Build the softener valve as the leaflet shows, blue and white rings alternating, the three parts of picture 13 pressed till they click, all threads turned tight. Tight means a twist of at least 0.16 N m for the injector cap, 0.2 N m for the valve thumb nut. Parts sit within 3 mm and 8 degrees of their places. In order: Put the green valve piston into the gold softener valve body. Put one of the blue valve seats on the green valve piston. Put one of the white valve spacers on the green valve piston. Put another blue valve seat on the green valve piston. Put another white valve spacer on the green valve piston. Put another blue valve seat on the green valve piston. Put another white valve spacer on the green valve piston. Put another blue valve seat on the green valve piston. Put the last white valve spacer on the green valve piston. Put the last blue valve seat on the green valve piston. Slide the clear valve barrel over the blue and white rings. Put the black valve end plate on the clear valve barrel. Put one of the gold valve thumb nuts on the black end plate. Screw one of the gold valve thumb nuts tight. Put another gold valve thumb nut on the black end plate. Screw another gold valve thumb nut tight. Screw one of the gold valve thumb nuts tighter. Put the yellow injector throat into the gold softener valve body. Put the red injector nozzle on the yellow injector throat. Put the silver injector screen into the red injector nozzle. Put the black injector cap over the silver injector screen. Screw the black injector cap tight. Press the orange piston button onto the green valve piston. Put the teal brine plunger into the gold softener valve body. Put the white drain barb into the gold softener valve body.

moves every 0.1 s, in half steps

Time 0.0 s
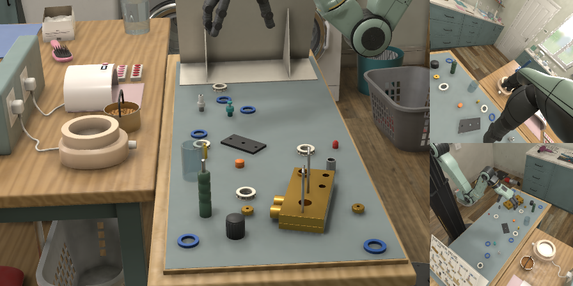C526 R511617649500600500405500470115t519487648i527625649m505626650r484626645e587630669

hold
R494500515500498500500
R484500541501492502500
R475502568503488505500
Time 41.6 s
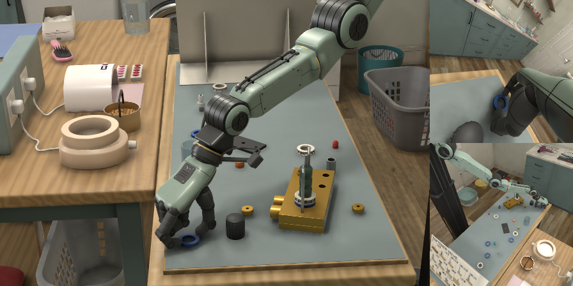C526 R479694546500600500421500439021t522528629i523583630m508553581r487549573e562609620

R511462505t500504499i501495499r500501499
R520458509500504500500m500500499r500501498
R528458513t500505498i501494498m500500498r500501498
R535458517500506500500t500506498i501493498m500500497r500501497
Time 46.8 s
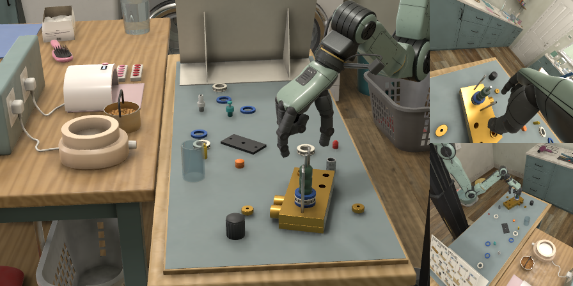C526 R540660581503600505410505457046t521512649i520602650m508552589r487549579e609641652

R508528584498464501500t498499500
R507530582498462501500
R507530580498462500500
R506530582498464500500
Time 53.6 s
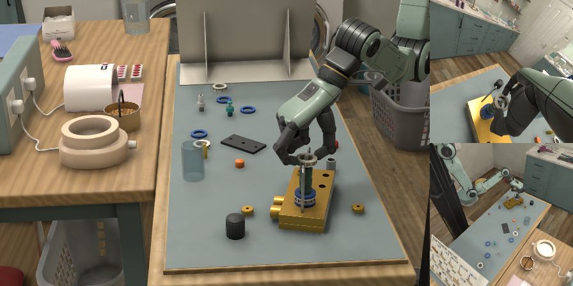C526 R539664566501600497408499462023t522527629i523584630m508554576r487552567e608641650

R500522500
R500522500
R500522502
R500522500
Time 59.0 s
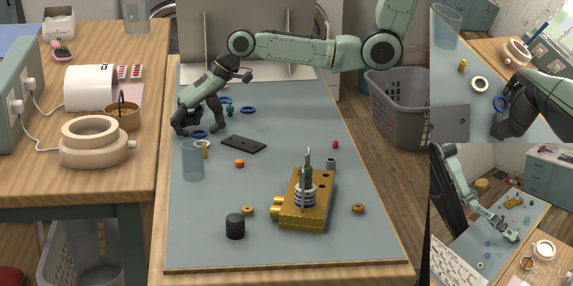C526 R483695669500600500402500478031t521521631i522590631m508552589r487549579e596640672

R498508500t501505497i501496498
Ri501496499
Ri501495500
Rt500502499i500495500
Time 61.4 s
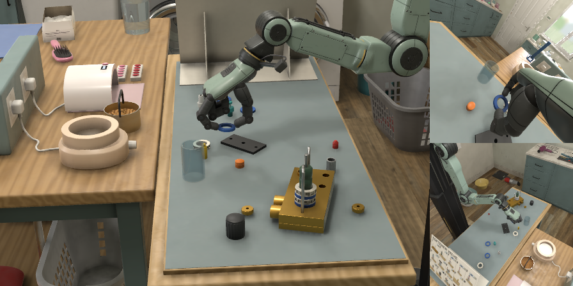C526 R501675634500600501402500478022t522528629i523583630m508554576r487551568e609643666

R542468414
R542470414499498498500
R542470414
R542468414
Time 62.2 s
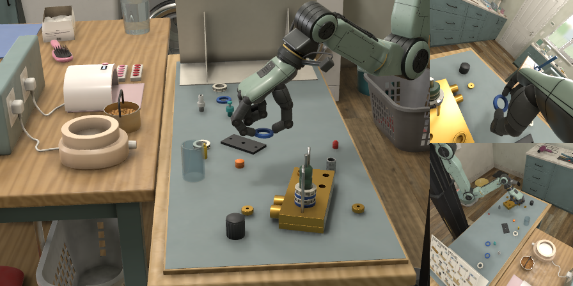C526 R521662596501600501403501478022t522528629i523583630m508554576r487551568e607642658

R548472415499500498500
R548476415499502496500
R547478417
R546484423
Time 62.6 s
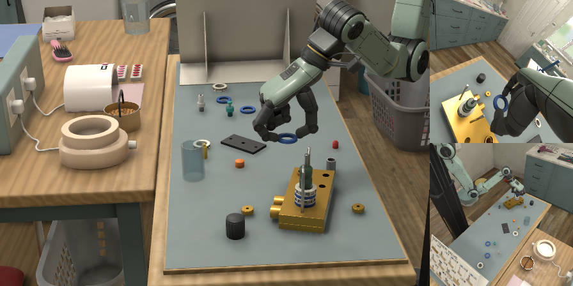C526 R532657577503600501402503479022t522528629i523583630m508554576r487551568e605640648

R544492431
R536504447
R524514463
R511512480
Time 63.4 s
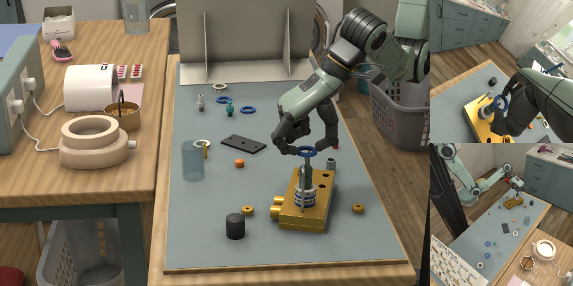C526 R539658566503600501402503479022t522528629i523583630m508554576r487551568e605639642

R500516500508498500500
R500518500506500500500
R500520500
R500522500
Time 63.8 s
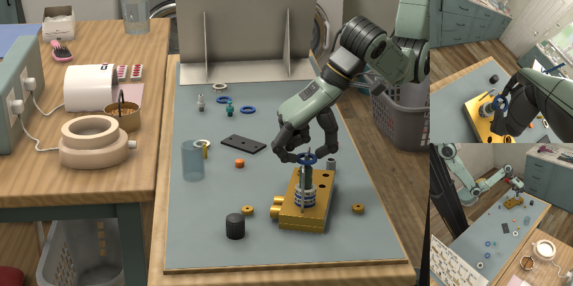C526 R539662566504600505403505478022t522528629i523583630m508554576r487551568e605638642

R500522500
R500522500
R500522502
R500520502
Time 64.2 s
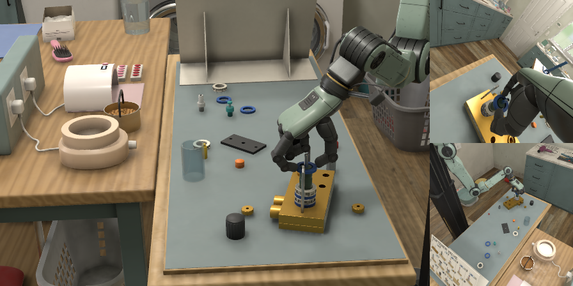C526 R539668566504600505402505478022t522528629i523583630m508554576r487551568e606639643

R500518500
R500512500
hold
hold
hold
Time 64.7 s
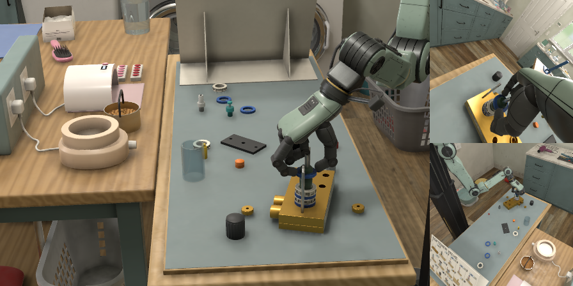C526 R539670566504600505402505478022t522528629i523583630m508554576r487551568e607639644

R500502500t500503499i500497499
Rt501500500i500499500
R500502500t500499500i500501500
hold
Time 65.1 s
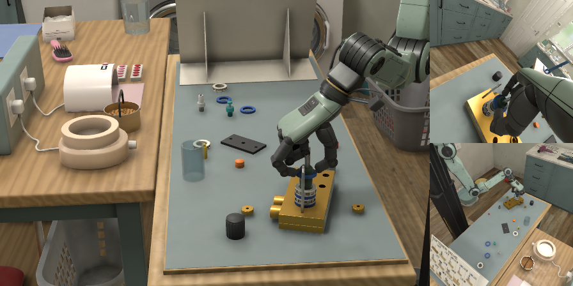C526 R539670566504600505402505478023t523527630i523584630m508554576r487551568e607639644

Rt499499500i500501500
Rt500498500i500502500
Rt499495501i499505500m500500501r500500501
R500496500t496492506i498508506m500499506r500498505
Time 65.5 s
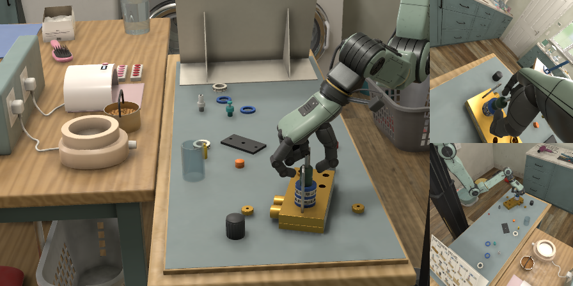C526 R539670566504600505402505478026t522525630i523585630m508554576r487551568e607639644

R500476500t495491511i497508510m500498509r500497508
R500452502t498491514i498511515m500498509r500498508
R499434506t501493512i499508513m500500506r500499506
R492428517500502500500t503497507m500500504
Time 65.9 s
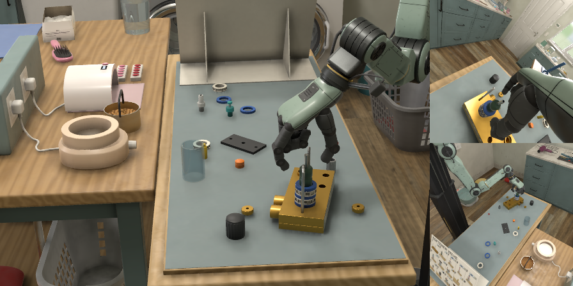C526 R539661567503600505402504478045t519512645i519601647m508552587r487548578e605639642

R478452548500508500500i500501503
R464482578500512500500r500500501
R455506590500514500500t500499500m500500501
R453520589500514500500t499498500
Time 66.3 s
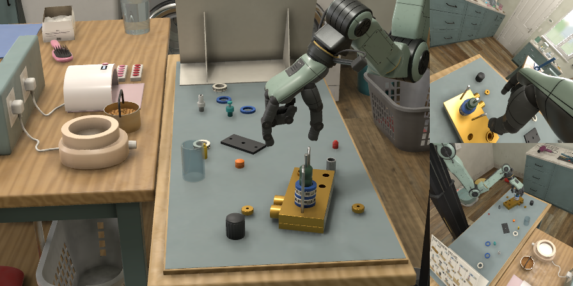C526 R532655581503600504401504486046t521512648i519602650m508552589r487548580e604640647

R452526585500516502500
R449530582501516502500
R447532580501518502500
R447532580500518502500
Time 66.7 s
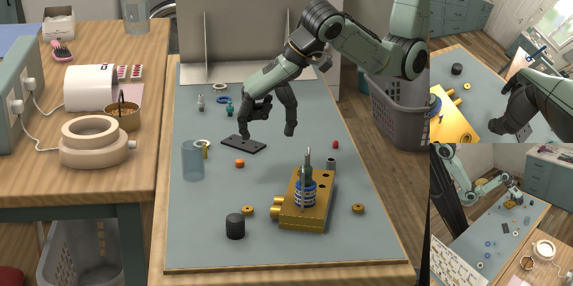C526 R520661600503600503400503499047t520511648i519602650m508552590r487548580e606641655

R447532580500520502500
R445532579499520504500
R445532579499520504500
R447534580501522502500
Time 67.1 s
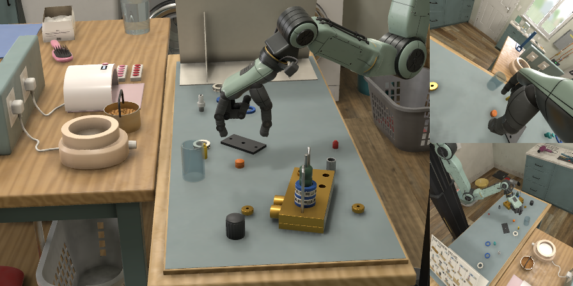C526 R510668616503600501401503511047t520511648i519602650m508552590r487548580e606642660

R447532580501522502500
R445532579501520504500
R445532579501518504500
R446532577499516504500
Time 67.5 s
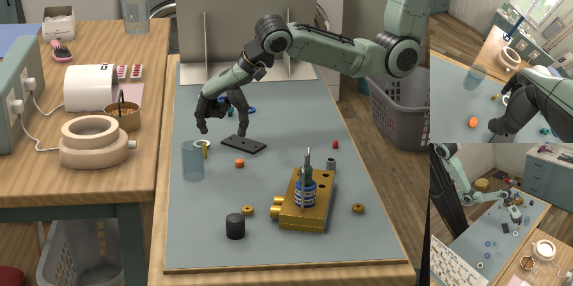C526 R496676636502600500404502528047t520510648i519602650m508552590r487548580e603642662

R447530571499514504500
R454530563501512502500
R466532547501508502500
R476530531501506502500
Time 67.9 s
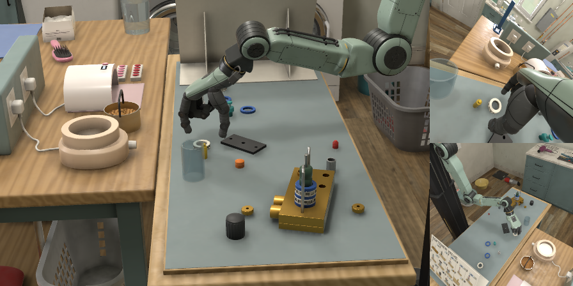C526 R486683650501600499407501537047t520510648i519602650m508552590r487548580e598641664

R488518516
hold
R500502500
hold
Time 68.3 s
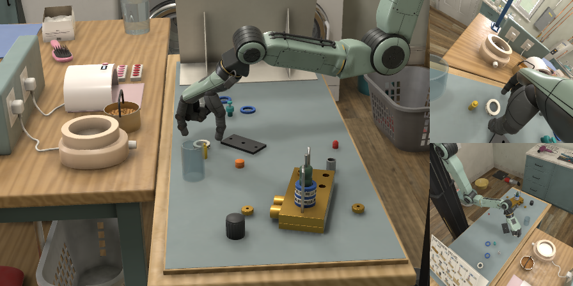C526 R485685652500600500408500538047t520510648i519602650m508552590r487548580e597641664

Rt500501499i500499498
R499508498t500504494i500495493
R499516498t500505492i500495492
R499524498i501496492
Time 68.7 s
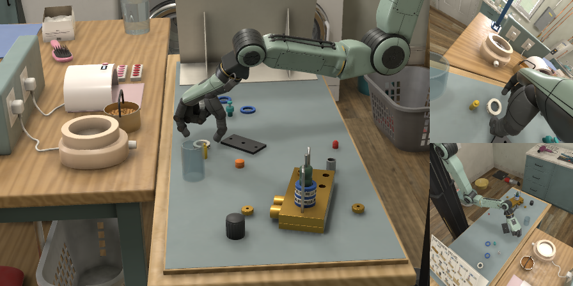C526 R485687652500600500408500538040t520515643i520596644m508552590r487548580e597641664

R499530498t500503493i501497492
R500530498t501506490i501496492
R500528498t501506490i501496492
R500520498t501505493i501496495
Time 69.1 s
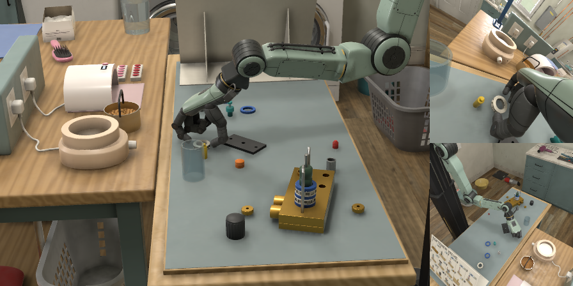C526 R484694651501600500408500538031t521521632i521591633m508552590r487548580e598641664

R500512500t501504497i501496498
Ri501496499
R500502500i501495500
Rt500502500i500495500
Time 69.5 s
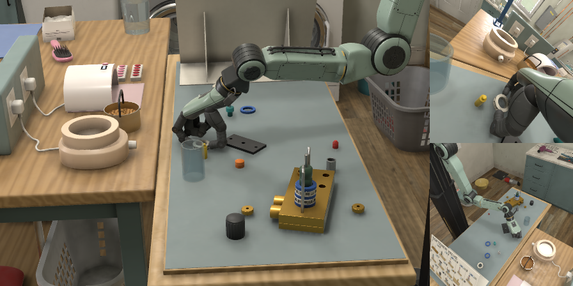C526 R484695651500600500408500538025t522525629i523585630m508552590r487548580e598641664

Rt500503500i500495500
Rt500501499i500499499
Rt501503499i501498499m500500499r500500499
Rt501505498i501496498m500499496r500500496
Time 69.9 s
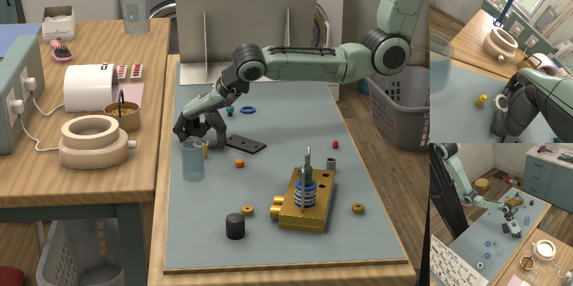C526 R484696651500600500408500538022t522527629i523584630m508552589r487548579e598641664

Rt501506499i501494498
Ri501493498m500500496r500500496
Rt500505499m500500496r500500497
R500496500m500500496r500500497
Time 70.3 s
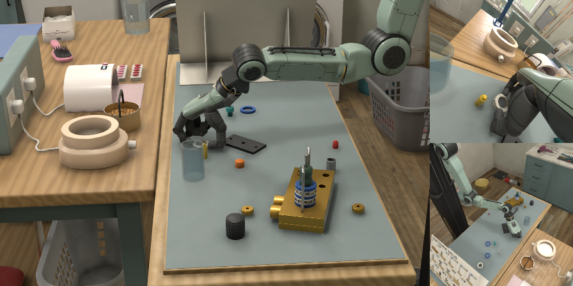C526 R484695651500600500408500538021t523527629i523583630m508552583r487548574e598641664

R500476500m500500496r500501497
R503456497500498500500
R513438481500494500500m500500496r500501497
R526432461500490500500
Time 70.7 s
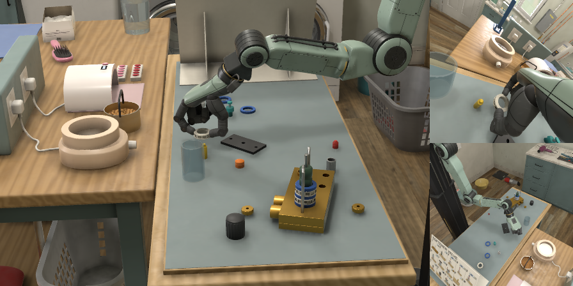C526 R486685648500600500406500535021t523528629i523583630m508552578r487550570e598641664

R542440440500486500500m500501497r500501497
R552454424500482500500
R554462416500480498500
R554466415500482498500m500502499r499501499
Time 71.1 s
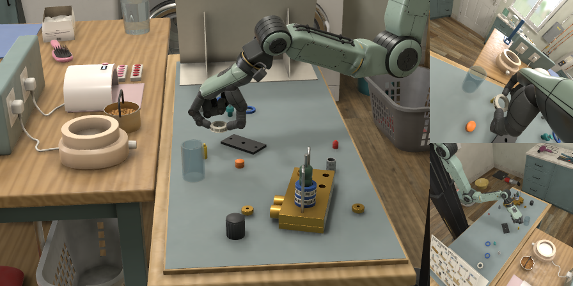C526 R497674632499600501403499522021t523528629i523583630m508553576r487550568e603642662

R553466412499482498500
R553466412499482498500
R555466413499482498500
R555468413499482498500
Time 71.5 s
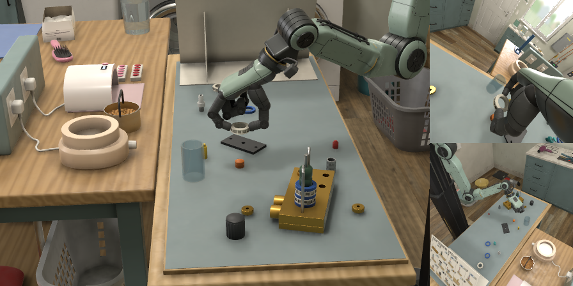C526 R509667612499600501400499509022t523528629i523583630m508554576r486551567e606642659

R553468412499484498500
R553470412499484498500
R555472411500484498500
R555472411500484498500
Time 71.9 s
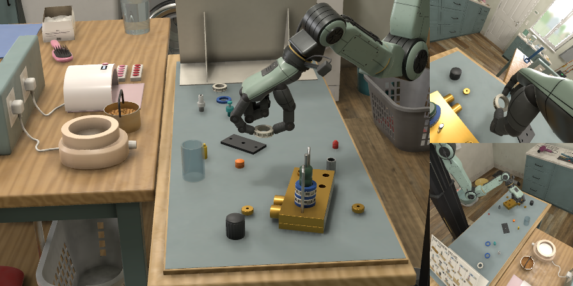C526 R521660593499600501400499497022t523528629i523583630m508554576r486551567e606641654

R557476411499484498500
R557480411498482500500
R554486416498482500500
R549492426499484498500
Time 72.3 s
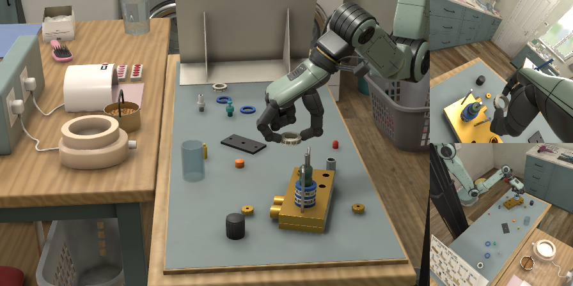C526 R533656574499600501401499484022t523528629i523583630m508554576r486551567e606640646

R540504440499486498500
R527514457499490498500
R514512479
R504504493498498500500
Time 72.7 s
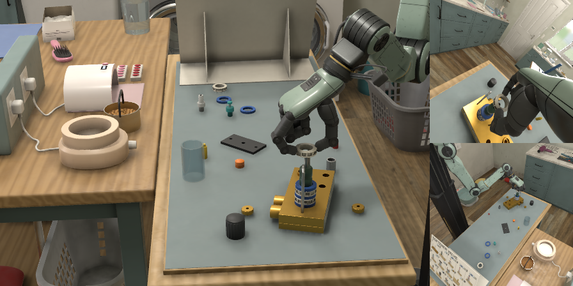C526 R539658566500600501402500479022t523528629i523583630m508554576r486551567e606639643

hold
R500500502
hold
hold
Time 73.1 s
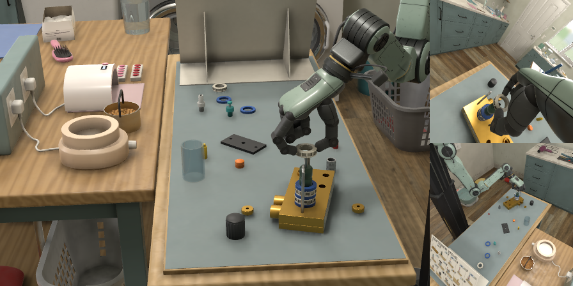C526 R538658566500600500402500478022t523528629i523583630m508554576r486551567e606639643

R502508500498500500500
R501516502496500499500
R501520502
R500520502
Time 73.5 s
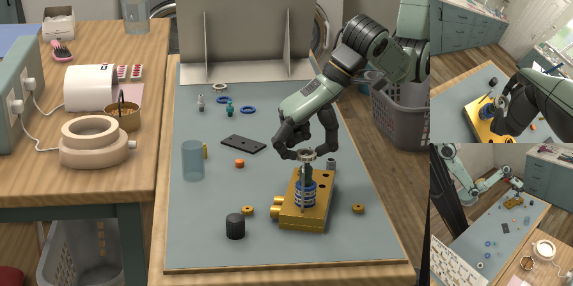C526 R539662566501600498402500478022t523528629i523583630m508554576r486551567e607640645

R500522500
R500522500
R500522500
R500522500
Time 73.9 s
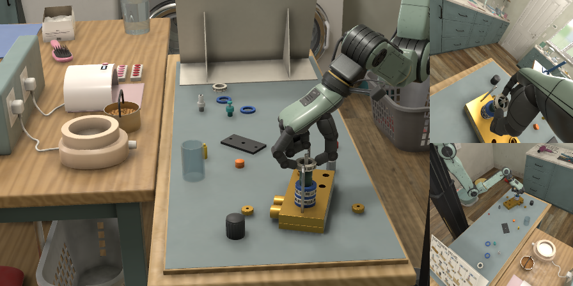C526 R539667566501600499402500478022t523528629i523583630m508554576r486551567e608640647

R500520500
R502518500
R502512500
R500504500
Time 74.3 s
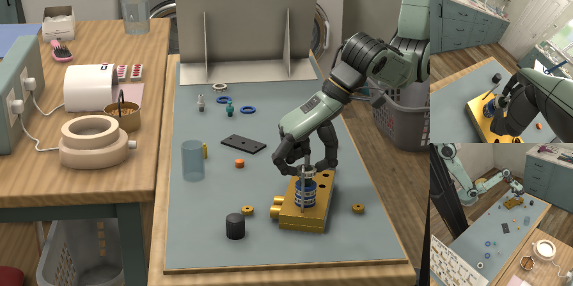C526 R539670566501600498402500478022t523528629i523583630m508554576r486551567e609641648

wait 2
R500502500t499503499i500497499
Rt501500500i500499500
Rt500499500i500501500
hold
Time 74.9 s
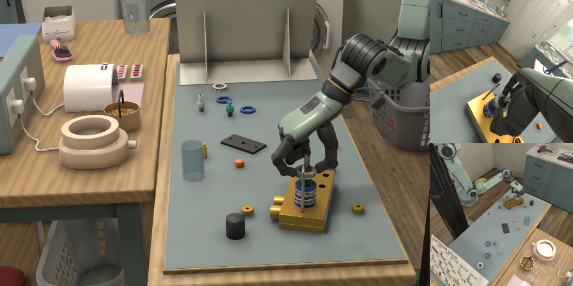C526 R539670566501600498402500478023t523527629i523585631m508554576r486551567e609641648

Rt499499500i500501500
Rt500498500
Rt499494501i499505500m500500501r500500501
R500496500t496491507i498509505m500499506r500498506
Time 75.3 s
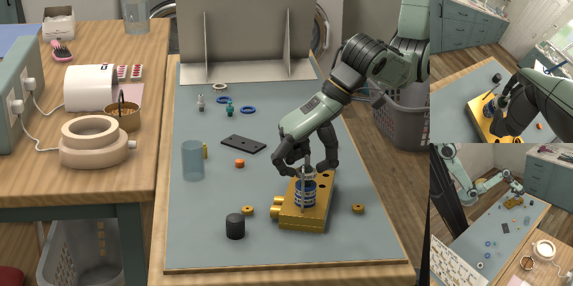C526 R539670566501600498402500478028t522524629i522587631m508554576r486551568e609641648

R500476500t495491512i498507509m500499507r501499506
R499454504t498491515i498509515m500500507r501499507
R498440516500504500500t500493512i499507513m500500507r500499506
R496440534500508500500t503496507m500499506r500499505
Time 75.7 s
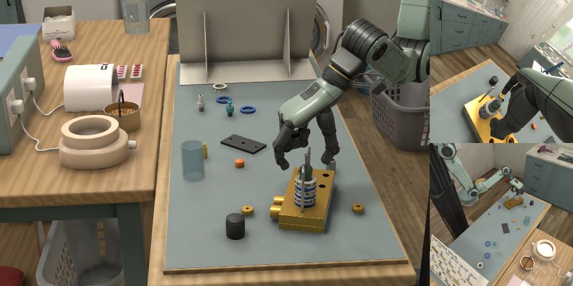C526 R539661568500600498402500479046t519511646i520600647m508553585r487549576e608640647

R492464566500512498500i500502503m500499504r500499503
R487492594502518499500
R484508605502518500500m500500501r500500501
R484512605502516500500t498500500
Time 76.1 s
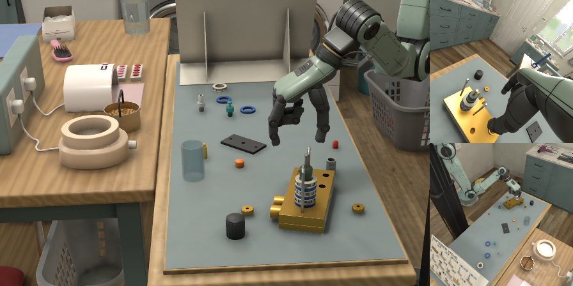C526 R537657583501600498401500489048t521511649i519602650m508552589r487548579e611642655

R485514603502514500500
R481516602502512500500
R479516602502508500500
R479516602502506500500
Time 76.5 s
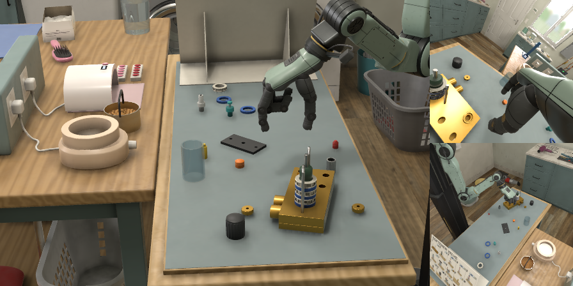C526 R532660609500600498400500499048t519510649i519602650m508553589r486549580e618644666

R479516602
R479518602502504500500
R479518602
R477518599
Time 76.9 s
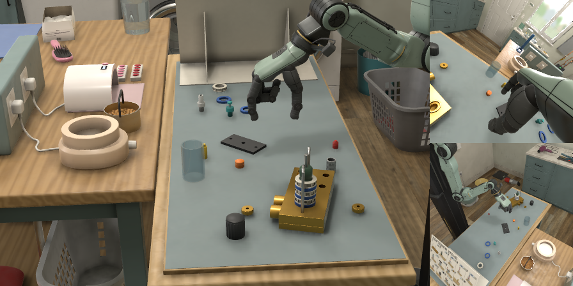C526 R528664632501600498400501502048t519510649i519602650m508553589r486549580e627644672

R477518599501502502500
R479518602504504501500
R481518602504504501500
R483520601502506500500
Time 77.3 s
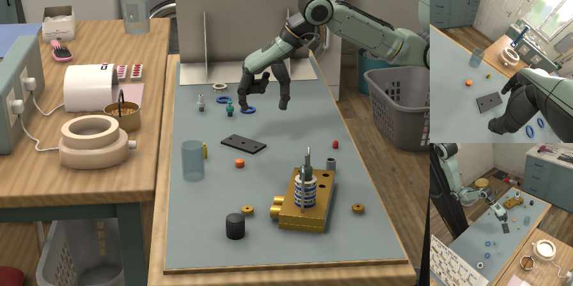C526 R523668655501600499400501503048t519510649i519602650m508553589r486549580e632643671

R483520603502506500500
R483520603502506500500
R483518601503508503500
R483518601504510501500
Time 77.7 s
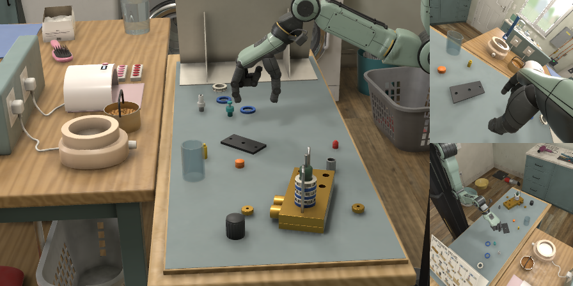C526 R519673678500600499400500508048t519510649i519602650m508553589r486549580e630643668

R485518601502512500500
R486522599502514500500
R488532590504512501500
R490538576504512501500
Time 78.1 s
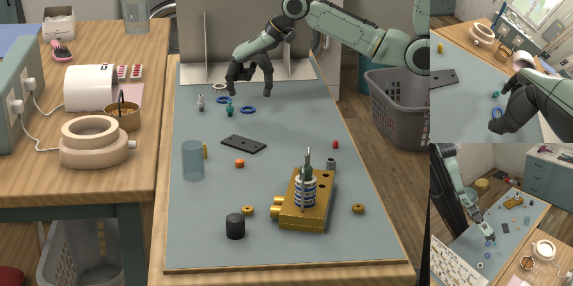C526 R516678699500600499401500517048t519510649i519602650m508553589r486549580e624644669

R496546550
R498546524502504499500
R498530508
hold
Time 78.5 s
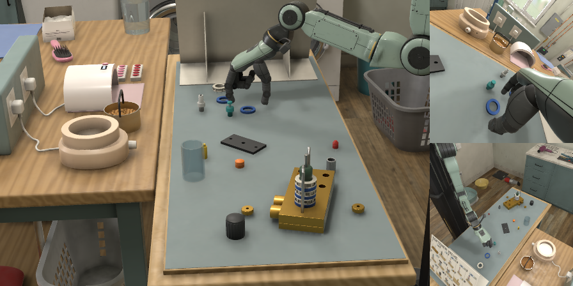C526 R516687707501600500402501521048t519511649i519602650m508553589r486549580e623644669

hold
hold
R500508498t500501499i500499499
R499516496t500504493i500496493
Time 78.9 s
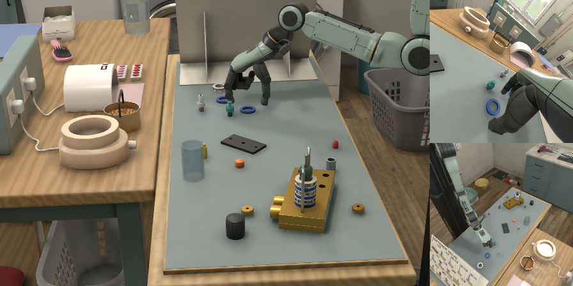C526 R516687707500600500402500521047t519511649i520602650m508553589r486549580e623644669

R499524496t500505492i500495492
R499528498t500503493i500496492
R500528500500500502500t501503494i501496492
R500526500t502505490i502496492
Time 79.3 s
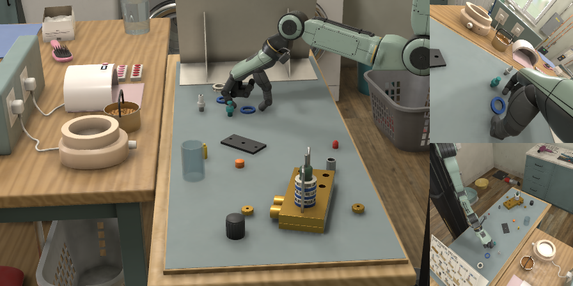C526 R515693706500600500402500521038t520516640i520594639m508553589r486549580e624644669

R500520498t502505490i502496492
R498518500t502506492i501496494
R498510500t501505496i501496497
Ri501495499
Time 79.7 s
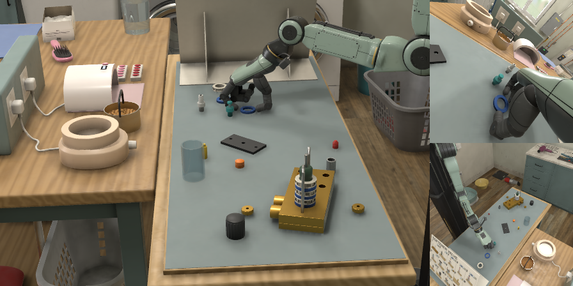C526 R515696706500600500402500521028t522523629i522589630m508553589r486549580e624644668

Rt500503500i500495500
Rt500502500i500495500
Rt500503500i500495500
Rt500501500i500500501
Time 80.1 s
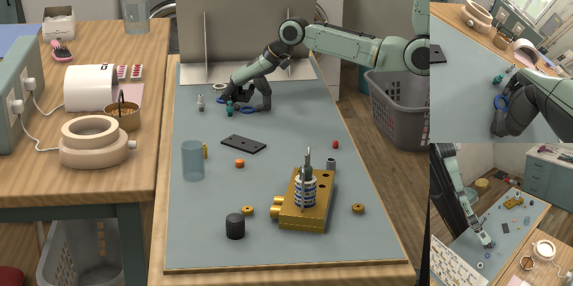C526 R515696706499600500402499521023t522526629i522585630m508553589r486549580e624644668

Rt500501500i500499500m500500499r500500499
Rt501504499i501497499m500500496r500500497
Rt501505498i501495498r500500496
Rt501503499i501496499m500500496
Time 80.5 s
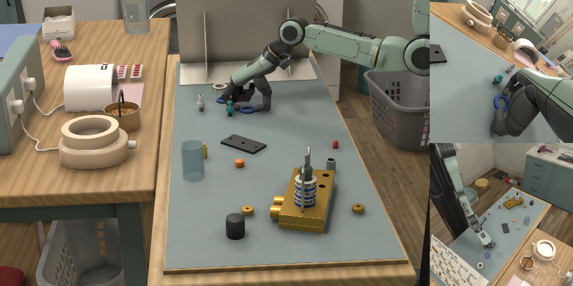C526 R516696706500600500402500521022t522528628i523584630m508553586r487549576e624644668

Rm500500496r500500497
Rt500503500m500500496r500500497
R500498500m500500497r500501497
R500486500
